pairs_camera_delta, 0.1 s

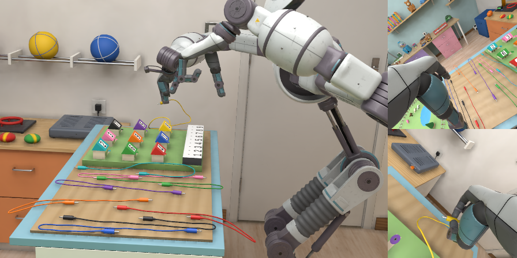R -128 -114 2292, 6 95 30, -16 -29 94, 0, tips 25 47 133, 27 74 135, 9 56 78. L 6 -112 1443, -5 96 28, 99 7 -8, 83, tips 21 14 152, 22 -125 154, 8 -55 93. Base. Camera 688, 5 -96 -28

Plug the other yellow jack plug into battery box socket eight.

R: position x=+30 y=-1 z=-24 rotation rx=+1.9 ry=-1.0 rz=-10.1 thumb thumb_x=+1 thumb_y=+6 thumb_z=-3 index index_x=+1 index_y=-5 index_z=-2 middle middle_x=+0 middle_y=+0 middle_z=+0 | L: position x=+0 y=+0 z=+0 rotation rx=+0.0 ry=+0.0 rz=+0.0 grip=-1 thumb thumb_x=+0 thumb_y=+0 thumb_z=+0 index index_x=+0 index_y=-4 index_z=-2 middle middle_x=+0 middle_y=+0 middle_z=+0
